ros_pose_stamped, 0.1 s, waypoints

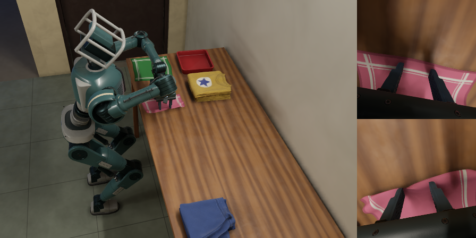R 382 -29 22, 1 6 -100, -100 2 -1, 49. L 375 69 17, 0 -6 -100, 100 -5 0, 50. Base. Camera 15 -1431 1384, 22 67 -71, 96 -26 5
right_pose: {position: {x: 0.3819, y: -0.0286, z: 0.0217}, orientation: {x: -0.699, y: 0.714, z: 0.017, w: 0.025}}
right_gripper: {position: 0.0494}
left_pose: {position: {x: 0.3745, y: 0.0692, z: 0.0165}, orientation: {x: 0.723, y: 0.691, z: -0.021, w: 0.022}}
left_gripper: {position: 0.0501}
base: {forward: 0.0000, left: 0.0000, turn_left: 0.000}

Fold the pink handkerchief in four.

right_pose: {position: {x: 0.3820, y: -0.0287, z: 0.0129}, orientation: {x: -0.699, y: 0.714, z: 0.017, w: 0.025}}
left_pose: {position: {x: 0.3747, y: 0.0687, z: 0.0121}, orientation: {x: 0.723, y: 0.690, z: -0.023, w: 0.025}}
base: {forward: 0.0001, left: 0.0000, turn_left: 0.000}
